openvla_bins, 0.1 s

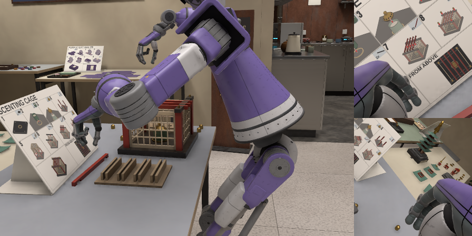R -133 -262 1650, 2 97 25, -96 8 -25, 24, tips 15 27 124, 23 66 125, 7 66 125, -10 40 66. L -299 81 1214, 3 97 25, 98 3 -21, 24, tips 15 -27 124, 24 -66 126, 6 -67 125, -10 -40 66. Base. Camera 481, -2 -97 -25

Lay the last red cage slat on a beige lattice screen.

128 128 128 128 128 128 64 128 128 128 128 128 128 128 128 128 128 128 128 128 138 130 128 128 128 65 128 128 128 128 128 128 128 128 128 128 128 128 128 128 128
